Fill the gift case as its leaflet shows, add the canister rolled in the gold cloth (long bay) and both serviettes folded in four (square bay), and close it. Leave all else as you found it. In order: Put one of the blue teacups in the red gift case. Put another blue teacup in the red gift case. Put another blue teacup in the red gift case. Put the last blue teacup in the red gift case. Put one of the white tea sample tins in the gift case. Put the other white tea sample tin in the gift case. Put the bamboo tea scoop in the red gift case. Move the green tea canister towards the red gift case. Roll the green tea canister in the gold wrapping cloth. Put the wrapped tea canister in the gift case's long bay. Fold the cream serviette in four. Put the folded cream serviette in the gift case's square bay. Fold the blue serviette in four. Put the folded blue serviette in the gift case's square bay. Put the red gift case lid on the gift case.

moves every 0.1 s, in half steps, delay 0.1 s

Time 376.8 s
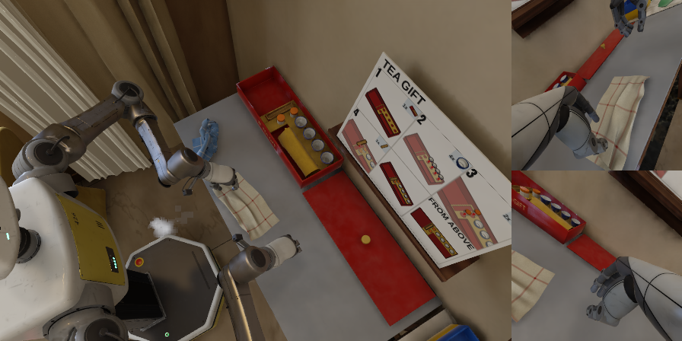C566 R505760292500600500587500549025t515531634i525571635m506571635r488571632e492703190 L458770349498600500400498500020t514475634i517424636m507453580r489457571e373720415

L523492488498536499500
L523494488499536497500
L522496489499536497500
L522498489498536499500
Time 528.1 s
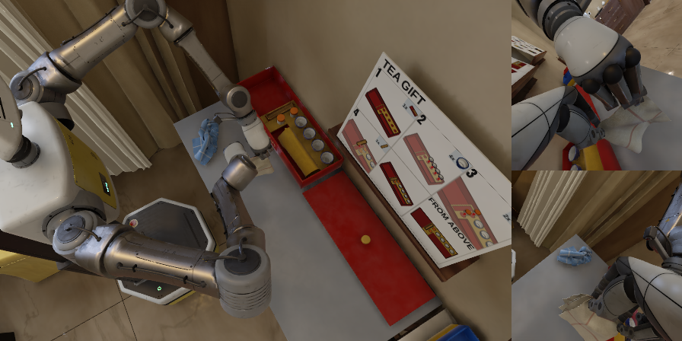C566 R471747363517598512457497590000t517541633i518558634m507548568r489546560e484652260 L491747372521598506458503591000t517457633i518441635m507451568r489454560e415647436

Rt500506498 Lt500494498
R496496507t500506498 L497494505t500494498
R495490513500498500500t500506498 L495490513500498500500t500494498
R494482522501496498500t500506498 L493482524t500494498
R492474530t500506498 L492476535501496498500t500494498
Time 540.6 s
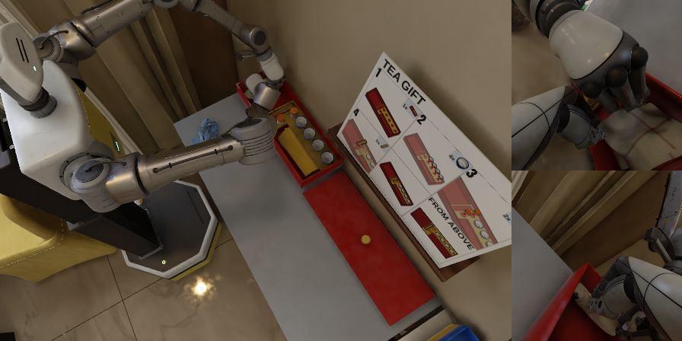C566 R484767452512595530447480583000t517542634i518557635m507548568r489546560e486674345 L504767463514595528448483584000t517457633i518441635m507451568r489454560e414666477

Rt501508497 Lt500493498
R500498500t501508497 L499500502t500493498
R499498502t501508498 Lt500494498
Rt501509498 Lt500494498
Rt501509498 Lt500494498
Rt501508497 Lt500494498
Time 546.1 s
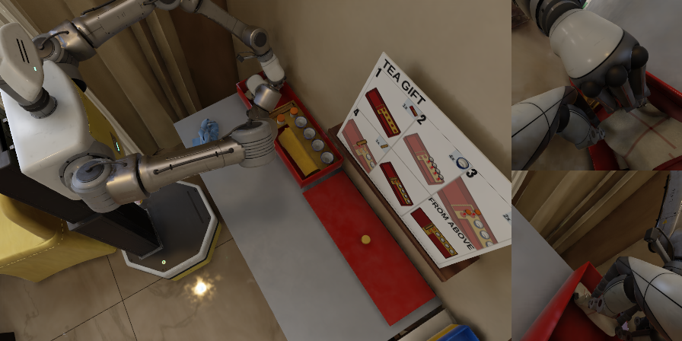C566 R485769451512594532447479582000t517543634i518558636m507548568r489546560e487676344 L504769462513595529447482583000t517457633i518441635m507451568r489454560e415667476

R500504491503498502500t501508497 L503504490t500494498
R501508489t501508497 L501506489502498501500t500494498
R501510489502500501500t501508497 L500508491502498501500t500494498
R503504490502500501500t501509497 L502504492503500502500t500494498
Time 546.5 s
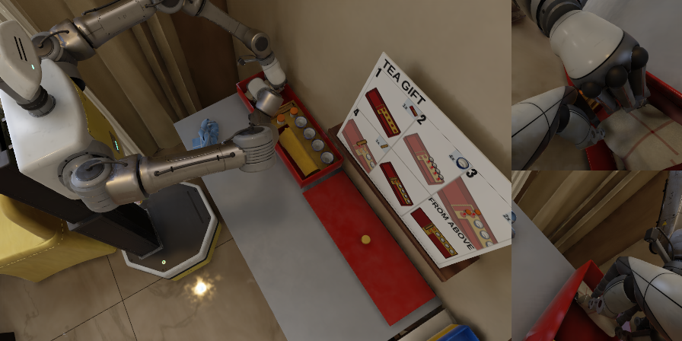C566 R486770450510594534447477582000t517542634i518558635m507548568r489546560e487679342 L505770460512595530447480582000t517457633i518441635m507451568r489454560e416669474

R501506489503500502500t501509498 L503506490t500494498
R501506489t501509498 L503504490502500501500t500494498
R503506490502498501500t501509497 L500506491502498501500t500494498e508522491
R502506492502498501500t501508497 L500504491t500494498e509520492
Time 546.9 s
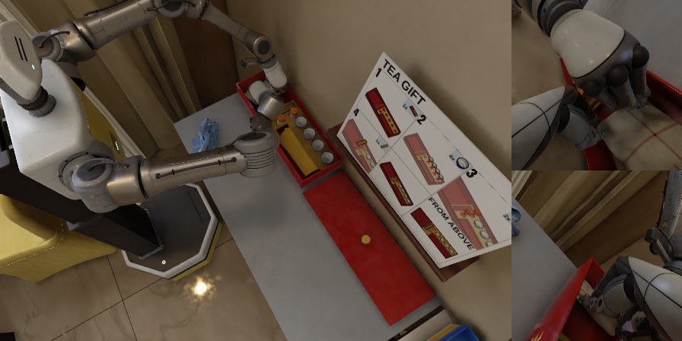C566 R487772448509593535447474581000t517543634i518558636m507548568r489546560e488681339 L506772459511594532447478582000t517457633i518441635m507451568r489454560e418669471

R500506491502500501500t501508497i502490497 L500506491502500501500t500493498e511520488
R502504492502500501500t501508497e498506503 L503504490503500502500t500493498e511518485
R501506489502500501500t501509497 L503506490t500494498
R500506491502500501500t501509497 L502504492t500494498
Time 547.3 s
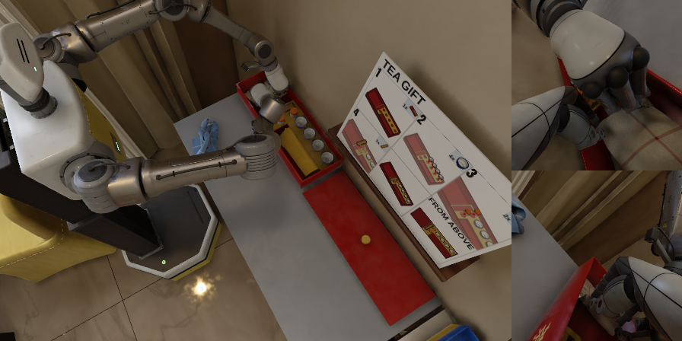C566 R488774446508593537447473580000t517542634i518557636m507548568r489546560e488683338 L507774457509594534447476581000t517457633i518441635m507451568r489454560e419672469

R500508491502500501500t501509497 L500506491t500494498
R502506492t501509497 L500506491503498499500t500494498
R503506490502498501500t501509497 L502506492t500494498
R503506490t501509497 L502504492502500501500t500494498e506526490
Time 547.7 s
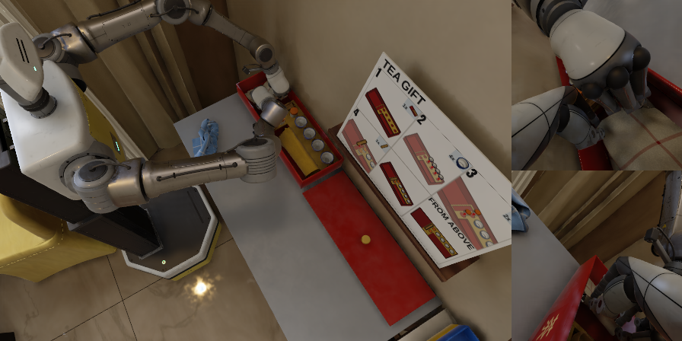C566 R489775444507592538447471580000t517542634i518557636m507548568r489546560e488684337 L508775455509593535446475581000t517457633i518441635m507451568r489454560e421673467

R502506492502500501500t501509497 L500504491t500494498
R500506491t501509497 L502504492502500501500t500494498
R500504491t501509497 L502506492t500494498
R500506491503500499500t501509497 L500506491t500494498
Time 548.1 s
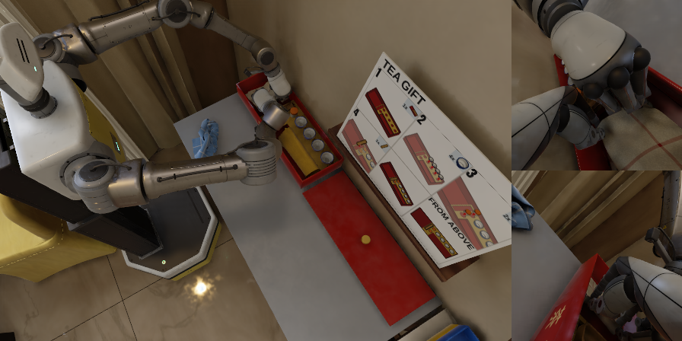C566 R489777443507592539447470579000t517542634i518557636m507548568r489546560e488686336 L509777454508593536447474581000t517457633i518441635m507451568r489454560e421675466

R501504494t501509497 L499502493t500494498e504522493
Rt501509497 L499500497t500493498e500520496
Rt501509497 Lt500493498e503516495
Rt501509497 Lt500494498
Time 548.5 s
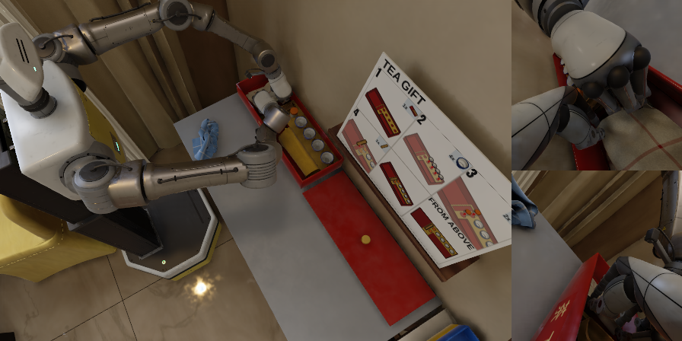C566 R490778442507591540447470579000t517542634i518557636m507548568r489546560e488687334 L509778453508593536447474580000t517457633i518441635m507451568r489454560e422677465

Rt501509497 Lt500494498
Rt501509497 Lt500494498
Rt501509497 Lt500494498
Rt501509497 Lt500494498
Rt501509497 L496496500t500494498
Rt501509497 Lt500494498
Rt501509497 Lt500494498
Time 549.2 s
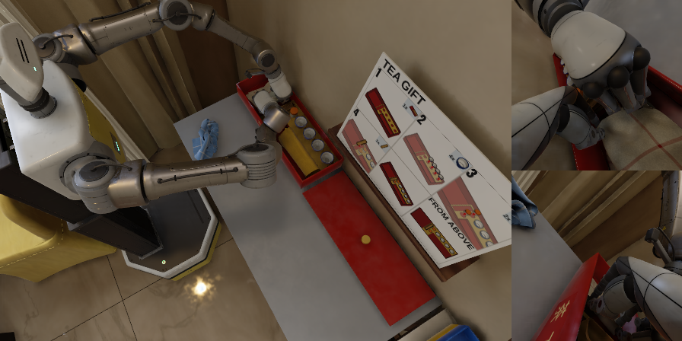C566 R490778442507591540447470579000t517542634i518557636m507548568r489546560e488687334 L509777453508593536447474581000t517457633i518441635m507451568r489454560e422676465

Rt501509497 Lt500494498
Rt501509497 Lt500494498
Rt501509497 Lt500494498
Rt501509497 Lt500494498
Rt501509497 Lt500494498
Rt501509497 Lt500493498
Rt501509497 L497498501t500493498
Rt501509497 Lt500494498
Rt501509497 Lt500494498
Rt501509497 Lt500494498
R497498498t501509497 Lt500494498
Rt501509497 Lt500494498
Rt501509497 Lt500494498
Rt501509497 Lt500494498
Rt501509497 Lt500494498
Rt501509497 Lt500494498
Rt500505498i500494497m500500502r500499502 Lt500497499i501504498m500500502r500501502
Rt499499499i499502499m500499506r500498506 Lt499503500i500497500m500500505r500502506
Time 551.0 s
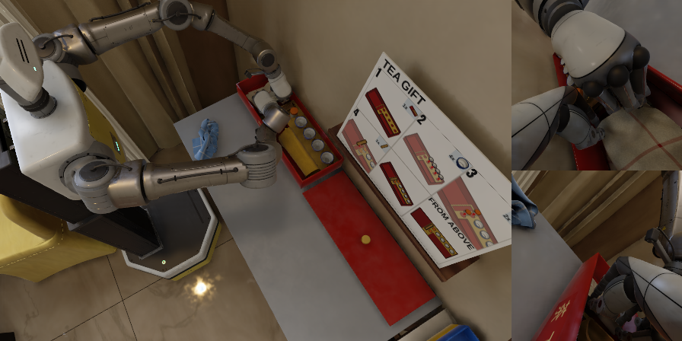C566 R490778442507591540447470579000t517542634i518557636m507548568r489546560e488687334 L509777453508593536447474581000t517457633i518441635m507451568r489454560e422676465

Rt499493500i499508500m500499510r500499508 Lt499508501i499492501m500503508r500502507
Rt499493500i499509500m500499506r500500507 Lt498509501i498491501m500501509r500501506
Rt499494501r500499505 Lr500501506
Rm499500502 Lm500500502
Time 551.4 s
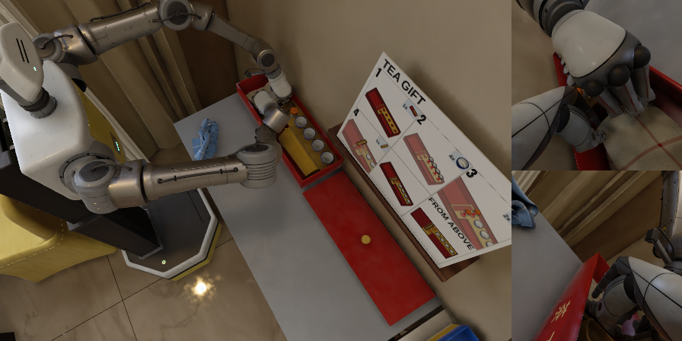C566 R490778442507592540447470579003t516537634i517564635m507547577r489545568e488687334 L509777453508593536447474581003t516464634i517435636m507454576r489456567e422677465

Rr500499502 Li500499500m500500502
Rm500500502
Rm500500502
hold
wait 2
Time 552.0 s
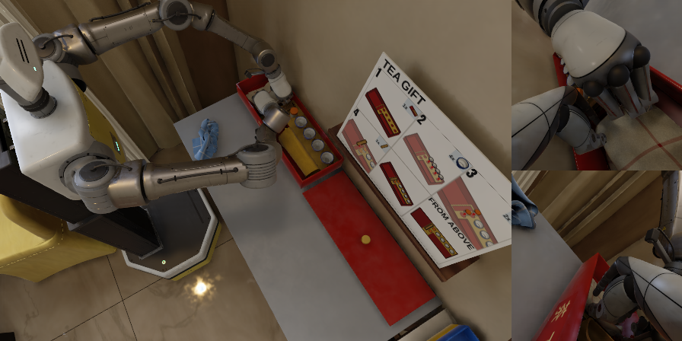C566 R490778442507592540447470579007t516534635i517567635m507547580r489544572e488687334 L509778453508593536447474581008t516467634i517432636m507453580r489457571e422677465

hold
R499490497 L497490496
R498482495497500501500 L497482494e503504499
R497472496496500500500 L497472494e494500506
R495464497495500497500 L494466494497500498500
R493460496491502495500 L492460498493502496500
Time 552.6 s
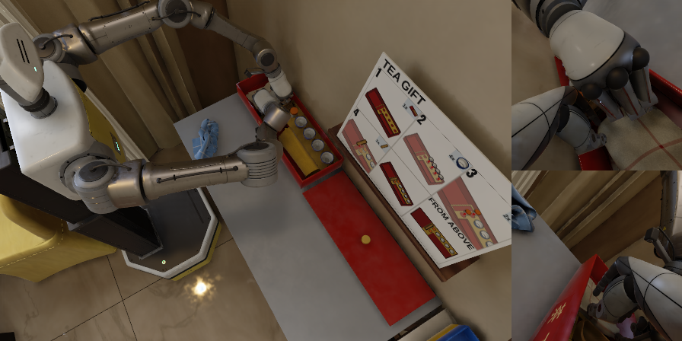C566 R490775441507592538447471579007t516534635i517567635m507547580r489544572e489683334 L509774452508593536447474581008t516467634i517432636m507453580r489457571e421675466

R490460497490502494500 L491460500490504494500
R489462499491504495500 L489462499490502494500
R490466497490506497500 L489468499490502494500
R491470491492508498500 L489470499491504495500
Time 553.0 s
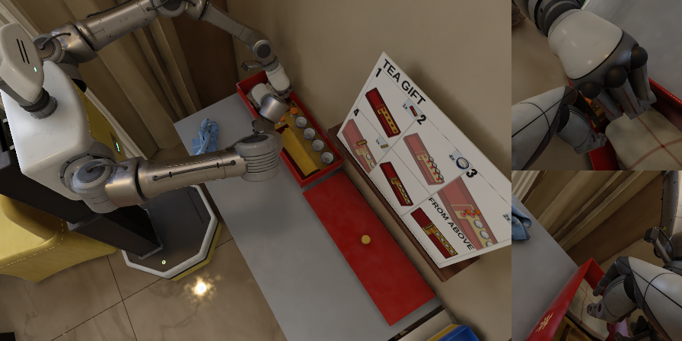C566 R489767441511594532447478582007t516534635i517567635m507547580r489544572e489674334 L508767451512595530447481583008t516467634i517432636m507453580r489457571e418670472

R492472486495508497500 L488474498491502495500
R492472482497510498500 L487474499491502495500
R493472475498510499500 L484476500491502495500
R493476471497510498500 L484478500491502495500
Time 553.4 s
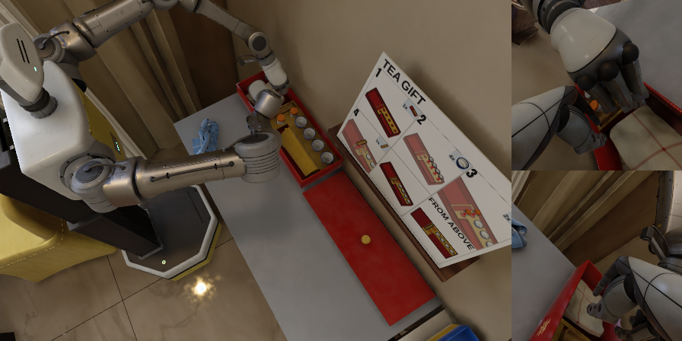C566 R488760438515595527453483586007t516534635i517567635m507547580r489544572e490668330 L506761451517596524448488585008t516467634i517432636m507453580r489457571e413667478

R495478468497510498500 L483480502491504495500
R496480463497510498500 L482482504490504497500
R495482460497510498500 L480484503492502498500
R495486465497508501500 L483488502493502496500
